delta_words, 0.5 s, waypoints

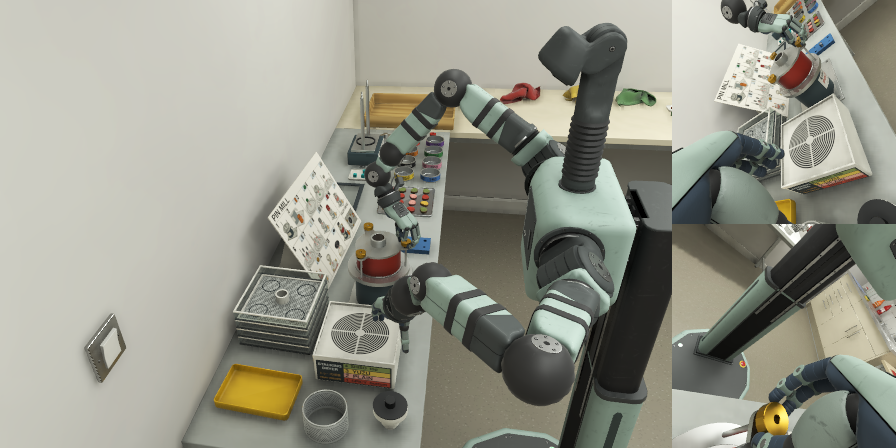R 145 906 1275, 0 100 -1, 65 0 -76, 25, tips 12 20 104, 20 58 105, 4 56 105, -8 36 47. L 78 825 848, 0 100 0, 31 0 -95, 81, tips 13 11 103, 18 -89 104, 3 -90 105, -11 -90 102. Base. Camera 1118, -3 55 84, 100 5 0

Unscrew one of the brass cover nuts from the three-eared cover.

R down 2 cw 61 open 11t500495500i500506500m501508500r500498507 L right 1 up 1 away 1 cw 1t500499500i500500500m500500500r500500500 B500501500
